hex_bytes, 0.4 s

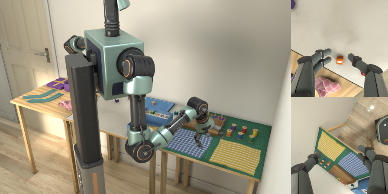R 317 769 1083, 38 91 18, -92 40 -5, 92, tips 0 -55 146, 12 54 147, -12 54 147. L -394 950 1807, 2 98 19, -10 20 -98, 41, tips 0 30 145, 12 -28 146, -12 -28 146. Base. Camera 1819, 0 44 90, 100 0 0

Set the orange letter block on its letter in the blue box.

8008008008008008004538008008008008008008008008006A68068387F87E87A2ACA800800800800800800800800800800800800
